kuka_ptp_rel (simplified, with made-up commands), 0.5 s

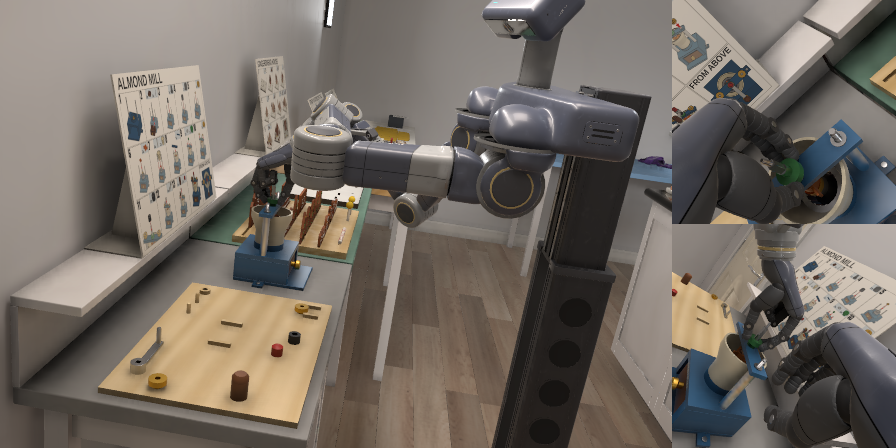R joints 58 48 -27 84 98 -103 -58, 471 -283 216, 22 48 -85, 31 79 53, 20, tips 15 30 124, 21 64 125, 4 64 125, -12 65 122, -28 67 109. L joints -1 90 -84 82 53 -82 73, 515 -118 182, 1 -4 -100, -98 19 -2, 18, tips 15 -30 124, 23 -62 126, 6 -63 125, -10 -43 56, -22 -42 51. Torso joints 589. Base. Camera 272 1210 549, 7 -95 -29, -99 -11 13

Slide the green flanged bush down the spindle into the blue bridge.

R: GRIP(19.7)
L: PTP_REL {A1 -1.93, A2 0.46, A3 0.00, A4 -2.60, A5 1.02, A6 -1.53, A7 -1.33}
L: GRIP(3.4)
